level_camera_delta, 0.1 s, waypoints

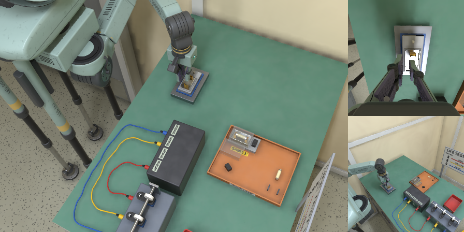R -39 1048 780, 0 100 0, 90 0 -44, 13. Base. Camera 1118, -6 86 51, 100 7 0

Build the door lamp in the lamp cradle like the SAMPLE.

R500469499500500500500 B500500500
